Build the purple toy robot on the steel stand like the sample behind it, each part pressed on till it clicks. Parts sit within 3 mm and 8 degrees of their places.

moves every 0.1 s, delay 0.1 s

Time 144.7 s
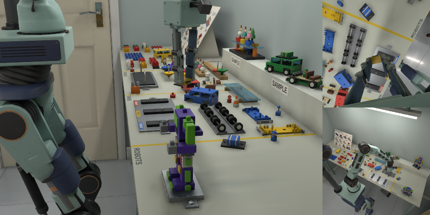C518 R511550471499600500422500437029e464422517

R496489456500548500500
R496489456499547500500
R496489457499547500500e516517491
R496489456500548500500
R497489456500547500500
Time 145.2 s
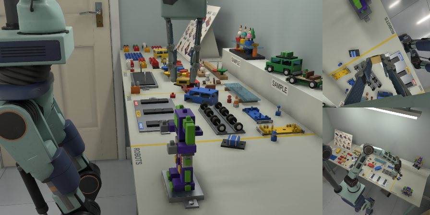C518 R509544447499600501403499523029e471429512

R496488456499548500500
R496488455499548500500
R496490454499546500500
R496494450499539500500
R496499452500529499500
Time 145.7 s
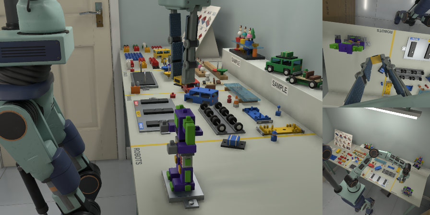C518 R507537422499600501458499591029e478441499

R497509468500516499500
R499517486499506499500
R501513497
hold
R500500500500500500500
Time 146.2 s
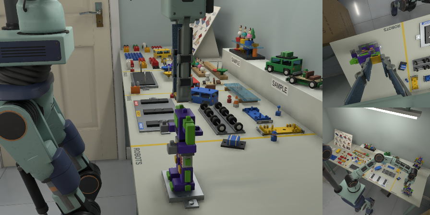C518 R506542407500600501486499599029e480450487

hold
hold
hold
R500501500
R499503499
R499505500
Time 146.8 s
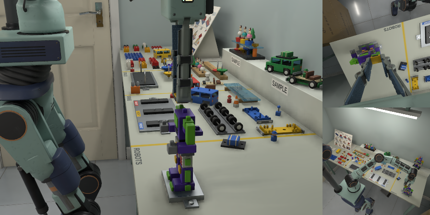C518 R506542407500600501486499599029e480450487

R500505500
R501503500
hold
R500503500
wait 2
R500502500
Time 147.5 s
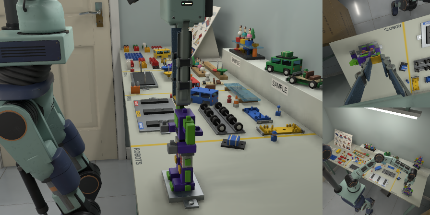C518 R506543407500600501486499599029e480450487

R500500500
R500488500
R501472498e497493502
R502466485
R504472469
R505495459
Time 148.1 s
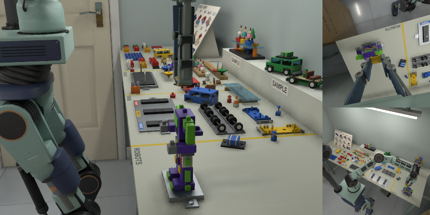C518 R507532403500600501486499599029e478449486

R505519458
R504531472
R502528488
R501517497
hold
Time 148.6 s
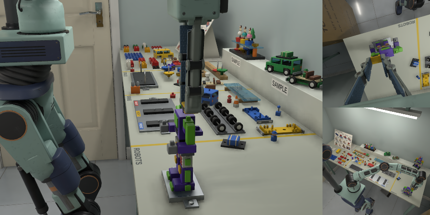C518 R509541389500600502486498599029e474463468

hold
R500500500
hold
R500502500
hold
R500504501
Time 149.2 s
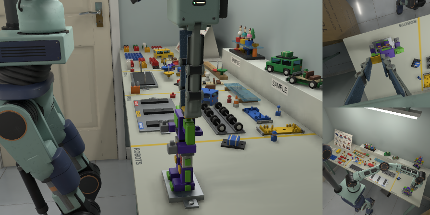C518 R509542388500600501486499599029e474463468

R500505501
R500504500
hold
R500501500
hold
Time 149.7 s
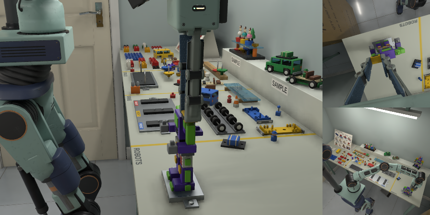C518 R509544388500600501486499599029e475464468

hold
R500501500
R500504500
R500506500
R500507500
R500509500
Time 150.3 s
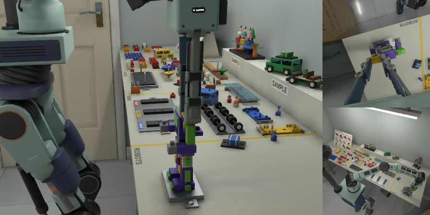C518 R509545388500600501486499599029e475464468

R500511501
R500511501
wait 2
R500506501
R500502501500500500510
R500501501
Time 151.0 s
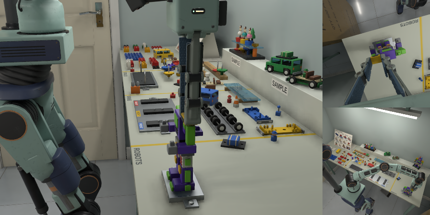C518 R509545388501600501486499599029e475465468

hold
hold
R500498500
R500486502
R501474508
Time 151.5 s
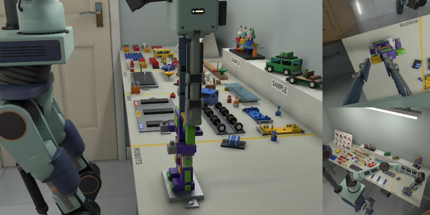C518 R508544389500600501486499599039e475464468

R502476527500497500500e509476529
R503485549500494501500
R503495561500490501500
R502502565500485501500
R502506566501480501500
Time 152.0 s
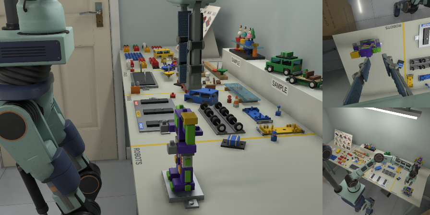C518 R509536411501600500474500597039e479449487

R503506566501476501500e496473550
R503506566501472501500e492474548
R503505567500470501500e487475544
R504505566501469501500e483476539
R503506564501470501500e481479534
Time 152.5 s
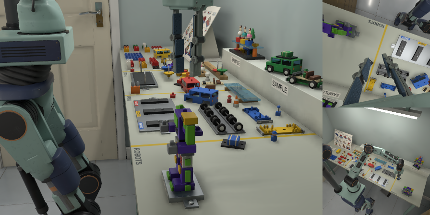C518 R510539447500600500431500572039e475433515

R503506565501470500500e479480531
R503506565501470500500
R504506565501470501500
R504506565500470501500
R504505566500470500500
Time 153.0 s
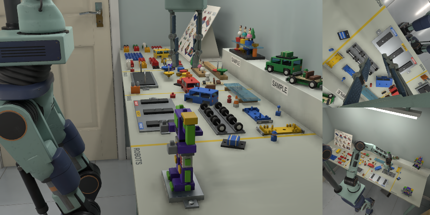C518 R512542483499600500402499522039e463422532

R503505566501470500500
R503506565501470500500
R503506566501469501500
R503505566501470500500
R504506565501470500500
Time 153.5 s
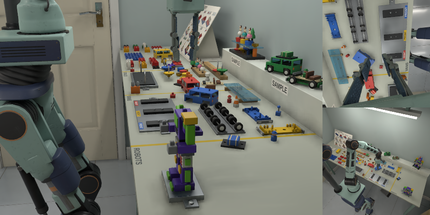C518 R513545519499600500407499464039e453417543

R504506565501470500500
R503506566500469500500e495506521
R503506566500470500500e497507522
R503505566501470500500e499508520
R503505566501471500500
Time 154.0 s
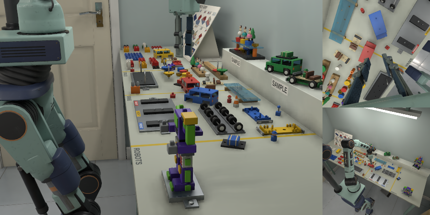C518 R514549555499600499442499419039e450419554

R503506565501473500500
R504507566501477500500
R503509564501482500500
R503518559501487500500
R502528547501492500500
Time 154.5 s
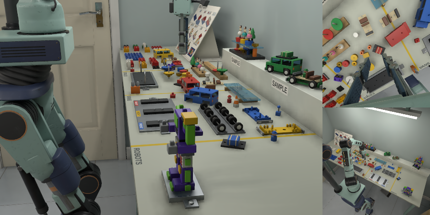C518 R515553591499600499482499402039e451427566

R502531529501495500500
R501526511
R501514500
hold
R500501499
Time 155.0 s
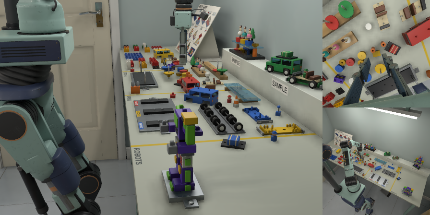C518 R516565601499600499488499401039e456438574

hold
R500502500500500500496
R499510500
R499520499500501500500
R499527499
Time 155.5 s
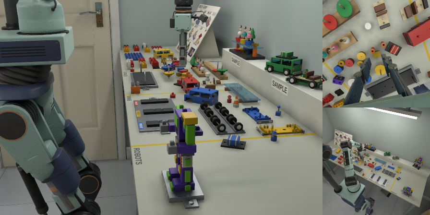C518 R516568601499600500488499401035e457439575

R499529500500501500500
R500524500
R500516500
R500508500
hold
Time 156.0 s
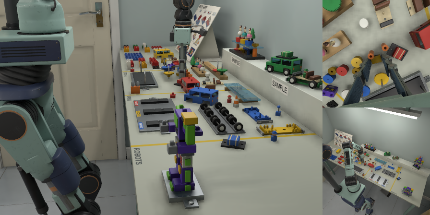C518 R515580601499600499486499401035e461446577

hold
R500500500500500499483
hold
hold
hold
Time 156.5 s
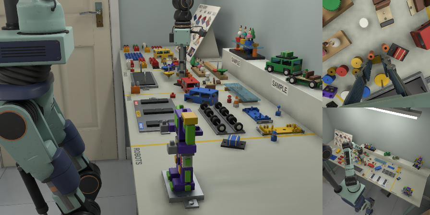C518 R515581601500600500486500401030e461446578

hold
hold
hold
hold
R500483500
R500466498500501500500
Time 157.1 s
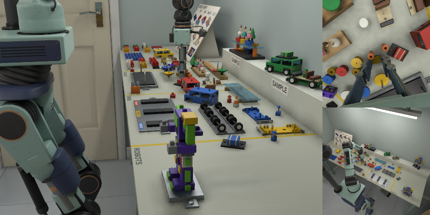C518 R515580601499600499486499401029e461446578

R499453488500502500500e483471488
R499451475500504501500
R497462458500509501500
R497477442500514501500
R496488436500520501500
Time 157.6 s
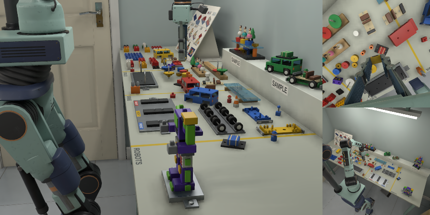C518 R515558587500600500476500403029e453430569

R496491435499526501500
R496491434499530500500
R496491435499532500500
R496492433499533501500
R496492434499533501500e502494485
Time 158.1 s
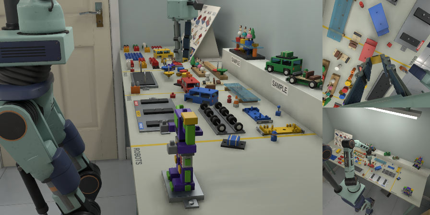C518 R513552551500600501430500429029e451421555

R496492435499533500500e502496486
R496492435499533500500e505497485
R496491435499532500500e508499484
R496491435499532500500e510501484
R496492434499533500500e513504483
